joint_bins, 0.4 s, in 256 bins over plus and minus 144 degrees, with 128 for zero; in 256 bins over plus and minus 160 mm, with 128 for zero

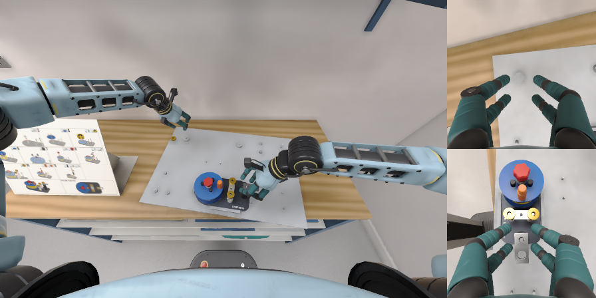R joints 87 62 -102 136 -99 53 -97, 346 -81 112, 8 46 -89, 99 -14 2, 30, tips 19 -23 131, 19 23 131, -19 23 131, -19 -23 131. L joints 111 38 -124 89 -88 48 -55, 616 189 144, 41 -11 -91, -26 -96 0, 35, tips 18 26 131, 19 -26 131, -19 -26 131, -19 26 131. Torso joints 747. Base. Head 0 52. Camera 130 0 581, 62 0 -78, 0 -100 0

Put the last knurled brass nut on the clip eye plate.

130 134 130 130 132 130 128 69 128 128 128 128 128 128 128 128 128 128 128 128 128 127 127 127 127 128 132 81 128 128 128 128 128 128 128 128 128 128 128 128 128 128 128 128 128 128
